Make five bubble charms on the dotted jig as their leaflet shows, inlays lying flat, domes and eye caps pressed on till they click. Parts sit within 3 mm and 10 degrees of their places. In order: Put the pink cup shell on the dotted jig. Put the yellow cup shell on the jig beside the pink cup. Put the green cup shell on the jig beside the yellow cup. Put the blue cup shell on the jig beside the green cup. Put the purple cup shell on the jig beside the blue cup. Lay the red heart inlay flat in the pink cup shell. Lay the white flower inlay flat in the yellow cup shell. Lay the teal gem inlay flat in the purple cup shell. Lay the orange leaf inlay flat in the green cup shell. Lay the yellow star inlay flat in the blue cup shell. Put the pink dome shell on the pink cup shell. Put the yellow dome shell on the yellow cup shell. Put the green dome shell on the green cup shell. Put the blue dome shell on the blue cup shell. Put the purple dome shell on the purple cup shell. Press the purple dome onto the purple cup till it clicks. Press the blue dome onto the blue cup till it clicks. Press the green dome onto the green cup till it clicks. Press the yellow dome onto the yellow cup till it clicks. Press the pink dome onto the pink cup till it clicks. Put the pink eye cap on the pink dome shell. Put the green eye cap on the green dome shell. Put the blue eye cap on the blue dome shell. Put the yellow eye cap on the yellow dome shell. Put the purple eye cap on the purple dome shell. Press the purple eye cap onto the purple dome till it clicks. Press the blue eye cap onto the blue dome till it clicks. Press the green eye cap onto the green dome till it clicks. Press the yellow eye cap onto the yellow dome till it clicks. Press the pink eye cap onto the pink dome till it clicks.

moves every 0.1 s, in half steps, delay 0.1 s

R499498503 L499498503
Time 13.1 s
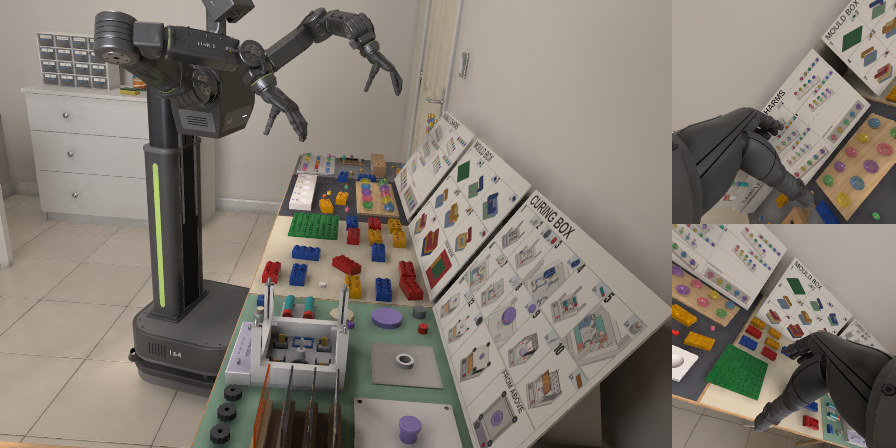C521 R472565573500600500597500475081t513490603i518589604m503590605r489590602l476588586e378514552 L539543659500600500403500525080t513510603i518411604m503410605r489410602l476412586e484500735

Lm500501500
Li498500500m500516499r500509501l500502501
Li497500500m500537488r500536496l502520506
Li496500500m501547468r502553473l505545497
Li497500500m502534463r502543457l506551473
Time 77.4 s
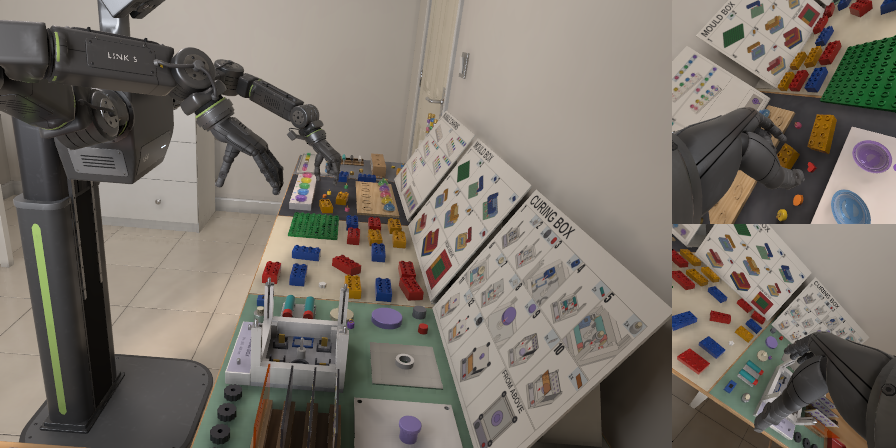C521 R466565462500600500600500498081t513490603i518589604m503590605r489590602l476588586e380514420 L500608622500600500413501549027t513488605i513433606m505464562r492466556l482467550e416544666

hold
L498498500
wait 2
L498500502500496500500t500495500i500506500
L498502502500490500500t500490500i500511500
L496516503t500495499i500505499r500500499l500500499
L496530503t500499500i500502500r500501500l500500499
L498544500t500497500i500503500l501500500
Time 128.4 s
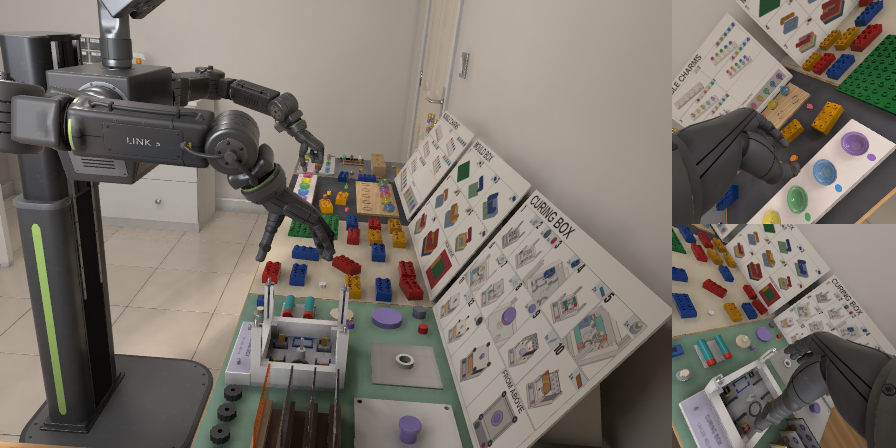C521 R490581427498600500592501540081t513490603i518589604m503590605r489590602l476588586e396532415 L488602625500600501401500517013t512479604i513443605m506463562r492466556l482467550e403550670

R529514466499488496500 L512498343498526500500
R516506482 L510498343500526500500
L510498343500526500500
L510498345500526500500
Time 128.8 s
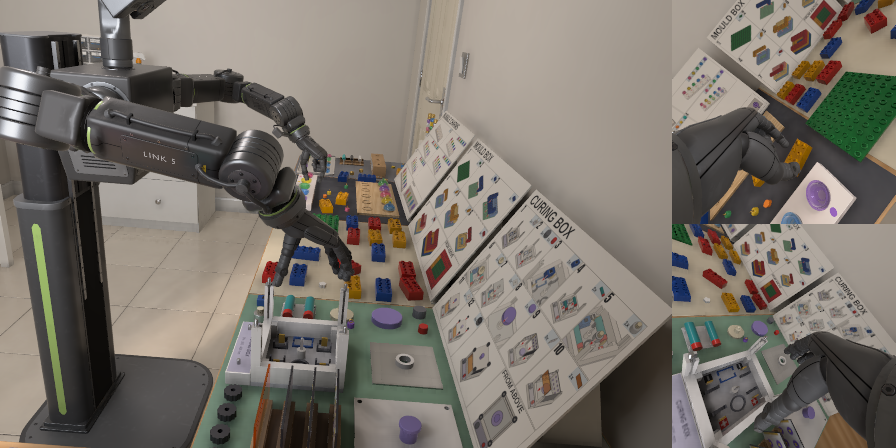C521 R496585419499600500588500548081t513490603i518589604m503590605r489590602l476588586e404531417 L491602601500600500405500530013t512479604i513443605m506463562r492466556l482467550e419550665

L510498345498526498500e611506426
L512498345498526498500e609502414
L510498343498524498500
L510498343498524500500
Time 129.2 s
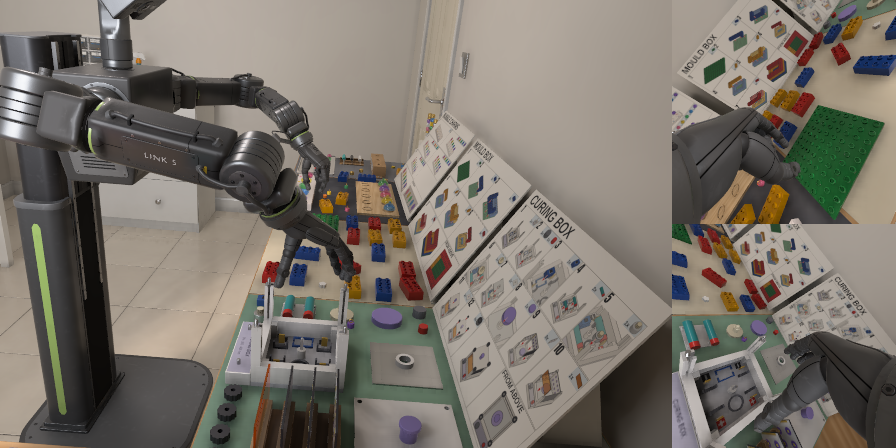C521 R497585419500600500588500548081t513490603i518589604m503590605r489590602l476588586e405531417 L493602575500600500410500544013t512479604i513443605m506463562r492466556l482467550e440551651

L510498343498526500500
L510498345500526498500
L510498345500526498500e575506376
L510498345498526498500e567502371
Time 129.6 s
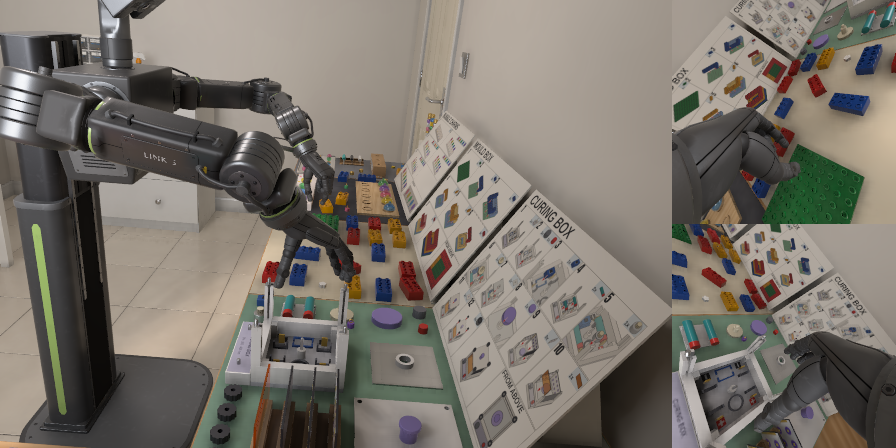C521 R497585419500600500588500548081t513490603i518589604m503590605r489590602l476588586e405530417 L495602554500600500416499554013t512479604i513443605m506463562r492466556l482467550e451552638

L512498345498526498500e557500371
L512498345498526498500e547504364
L512498345498526498500e537504363
L512498345498524498500
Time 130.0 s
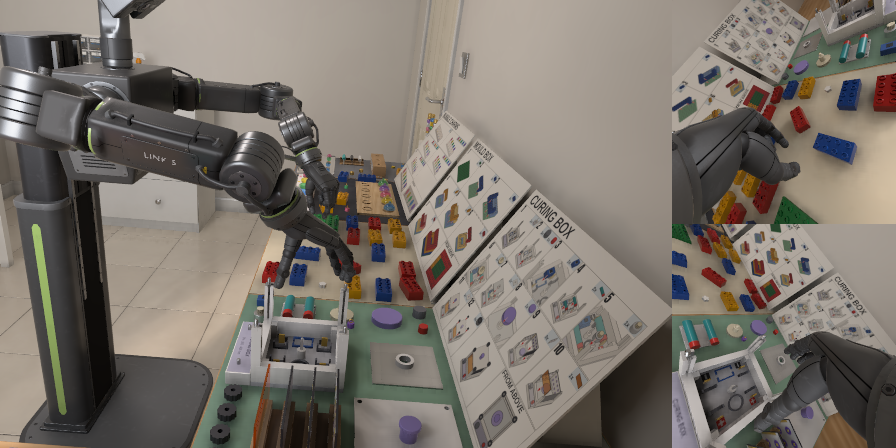C521 R497585419500600500588500548081t513490603i518589604m503590605r489590602l476588586e405530417 L497602527500600501425499566013t512479604i513443605m506463562r492466556l482467550e462552613

L513500347498524498500
L513500347498524498500
L510504357498524498500
L510508371498522498500
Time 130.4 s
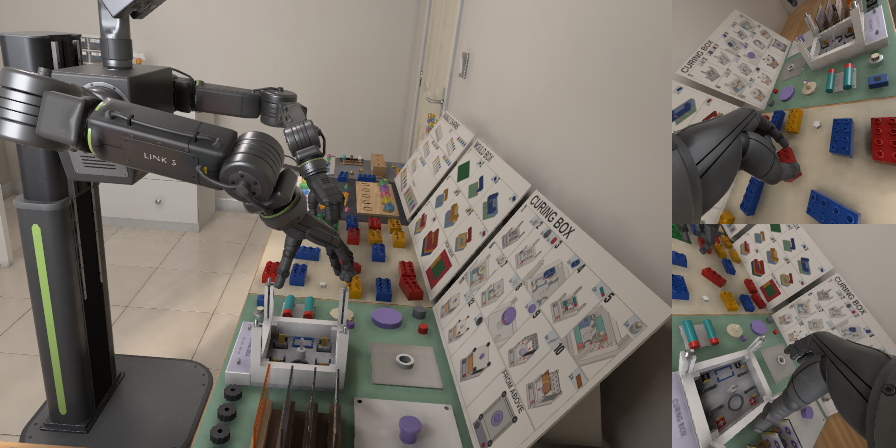C521 R497585419500600500588500548081t513490603i518589604m503590605r489590602l476588586e404531417 L499602506499600500433499574013t512479604i513443605m506463562r492466556l482467550e464553597

L506516402498516498500
L505522435498510498500
L503526467498506498500
L502522488e495510477
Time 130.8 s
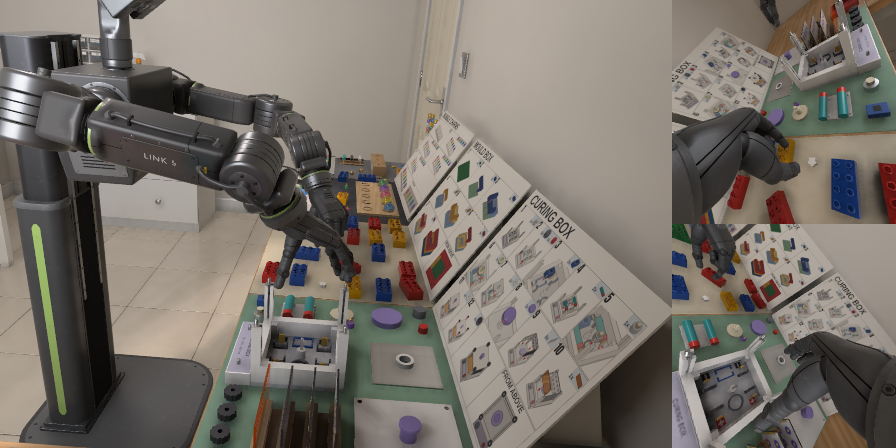C521 R497585419500600500588500548081t513490603i518589604m503590605r489590602l476588586e404531417 L500604489499600500441499581013t512479604i513443605m506463562r492466556l482467550e462556579

L502516500
hold
L498502502
hold
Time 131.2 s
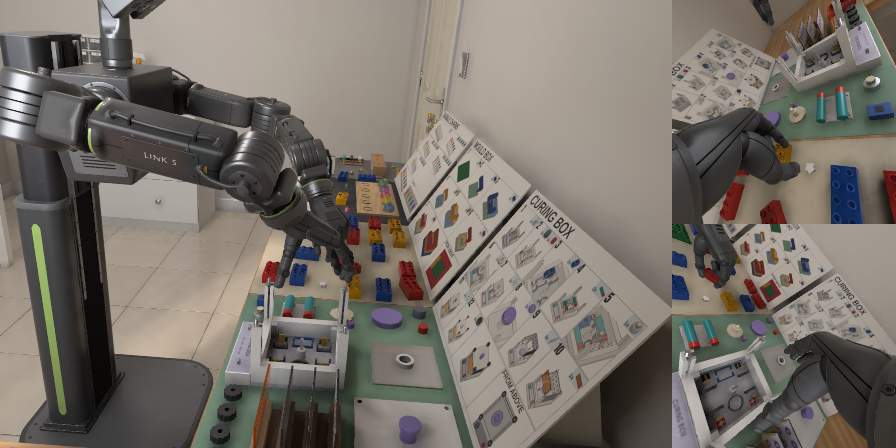C521 R497585419500600500588500548081t513490603i518589604m503590605r489590602l476588586e404530417 L501607487500600500442500582013t512479604i513443605m506463562r492466556l482467550e461557577

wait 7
R494496503 L499498504
hold
hold
R494496503
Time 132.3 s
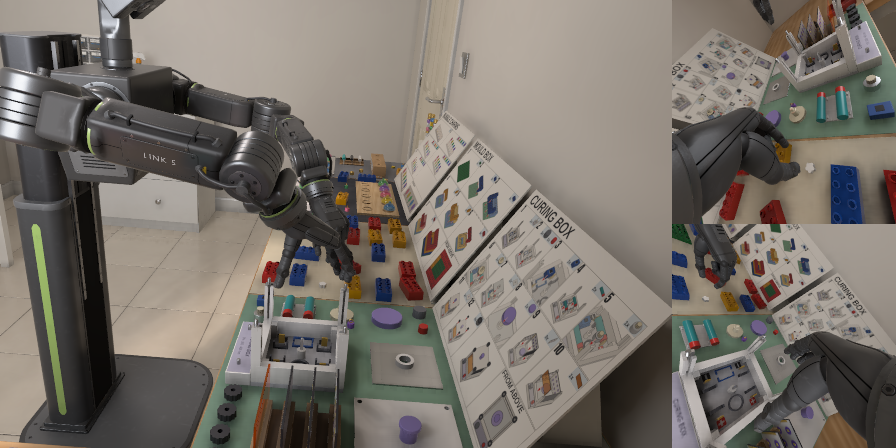C521 R496584419500600500588500548081t513490603i518589604m503590605r489590602l476588586e404531417 L501607487500600500442500581013t512479604i513443605m506463562r492466556l482467550e461557577

hold
hold
L496498503
hold
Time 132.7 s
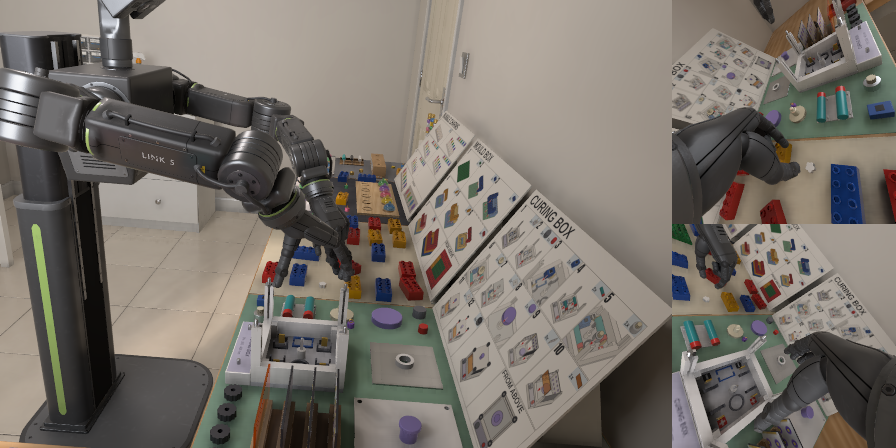C521 R496584419500600500588500548081t513490603i518589604m503590605r489590602l476588586e404531417 L501607487500600500442500581013t512479604i513443605m506463562r492466556l482467550e461557577

L499500506500494498500
L503502508500488498500
L503516508
L503530506500492500500
L501544504
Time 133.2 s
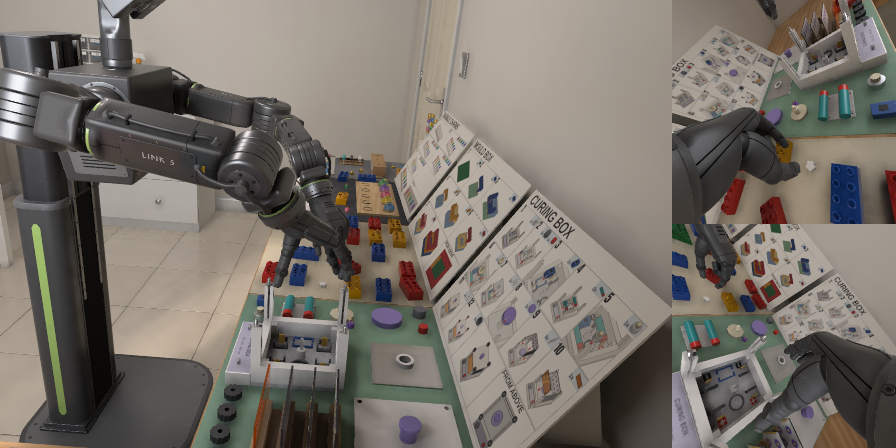C521 R496584419500600500588500548081t513490603i518589604m503590605r489590602l476588586e404531417 L502608488501600500439501579013t512479604i513443605m506463562r492466556l482467550e462557577

L498552502
L498554502e489546491
L498554502
L498548502
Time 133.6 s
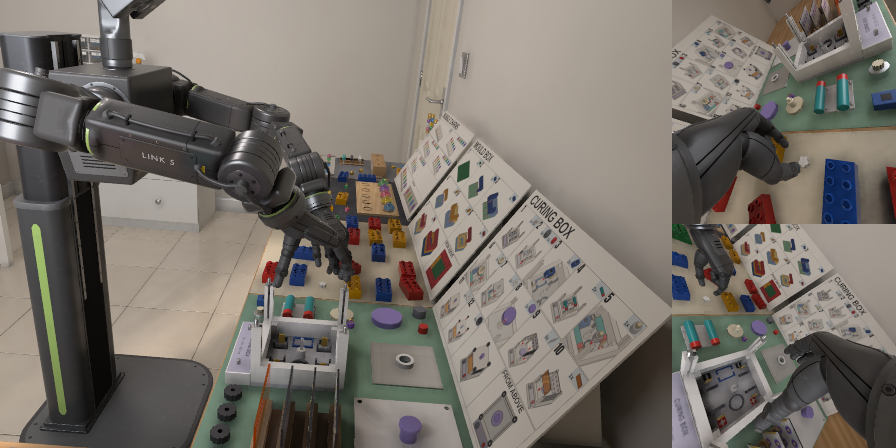C521 R496584419500600500588500548081t513490603i518589604m503590605r489590602l476588586e404531417 L502616488500600500438500578013t512479604i513443605m506463562r492466556l482467550e460564576

L498540502
L498530502
L496520503
L496512503
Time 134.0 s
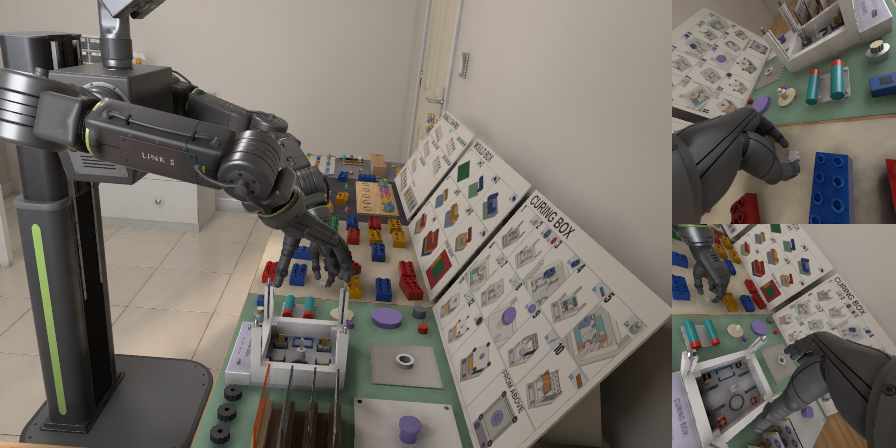C521 R496584419500600500588500548081t513490603i518589604m503590605r489590602l476588586e404531417 L502622488500600500438500578013t512479604i513443605m506463562r492466556l482467550e459567576

hold
hold
Lt500498500i500501500
Lt500496500i500503500
L500500502
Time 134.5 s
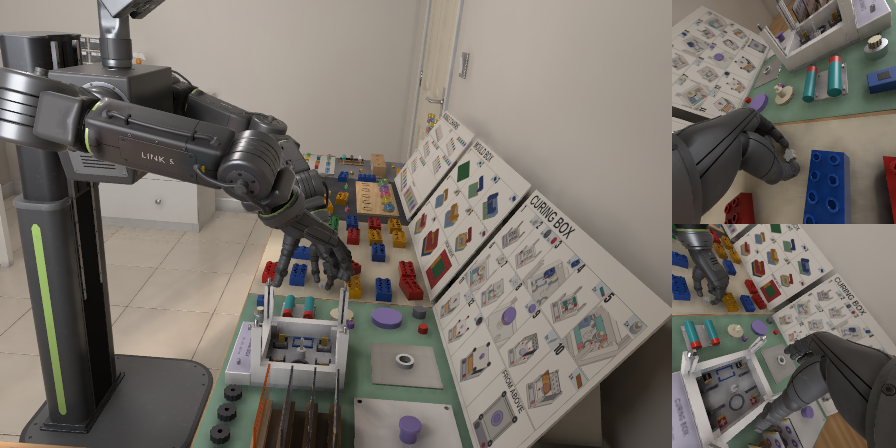C521 R496584419500600500588500548081t513490603i518589604m503590605r489590602l476588586e404531417 L502623488500600500438500578012t512478604i513444605m506463562r492466556l482467550e459568575

Lt500495500i500504500
Lt500495500i500504500
Lt500495500
Lt500494500i500504501
Lt500493499i500504500
